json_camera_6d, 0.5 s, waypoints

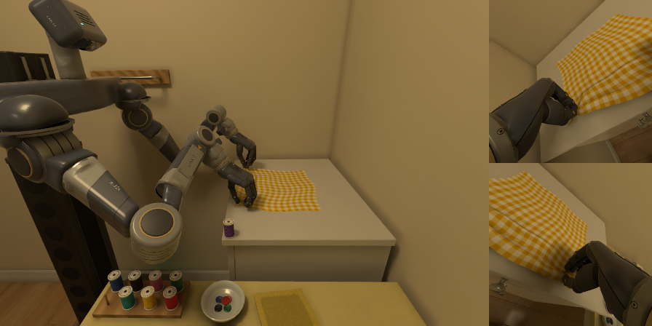R -6 120 752, 4 92 38, 99 0 -10, 12, tips 15 31 124, 21 58 126, 4 59 126, -12 63 121, -27 63 109. L 9 8 963, 3 92 39, -100 1 4, 0, tips 15 -40 124, 21 -49 125, 5 -50 126, -12 -47 122, -27 -48 110. Camera 516, -2 -92 -39
{"right": {"position": [-0.006, 0.120, 0.752], "rotation": [0.096, -0.387, 0.917, 0.995, 0.000, -0.104], "gripper": 0.012, "thumb": [0.015, 0.031, 0.124], "index": [0.021, 0.058, 0.126], "middle": [0.004, 0.059, 0.126], "ring": [-0.012, 0.063, 0.121], "little": [-0.027, 0.063, 0.109]}, "left": {"position": [0.009, 0.008, 0.963], "rotation": [-0.038, 0.388, -0.921, -0.999, 0.009, 0.045], "gripper": 0.000, "thumb": [0.015, -0.040, 0.124], "index": [0.021, -0.049, 0.125], "middle": [0.005, -0.050, 0.126], "ring": [-0.012, -0.047, 0.122], "little": [-0.027, -0.048, 0.110]}}

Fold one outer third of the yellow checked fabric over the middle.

{"right": {"position": [-0.009, 0.125, 0.753], "rotation": [0.096, -0.383, 0.919, 0.995, 0.000, -0.104], "gripper": 0.000, "thumb": [0.015, 0.038, 0.124], "index": [0.021, 0.047, 0.125], "middle": [0.004, 0.050, 0.126], "ring": [-0.012, 0.056, 0.121], "little": [-0.028, 0.053, 0.109]}, "left": {"position": [0.001, 0.008, 0.964], "rotation": [-0.038, 0.389, -0.920, -0.999, 0.006, 0.044], "gripper": 0.000, "thumb": [0.019, -0.071, 0.109], "index": [0.019, -0.031, 0.117], "middle": [0.005, -0.040, 0.120], "ring": [-0.012, -0.048, 0.122], "little": [-0.027, -0.048, 0.110]}}
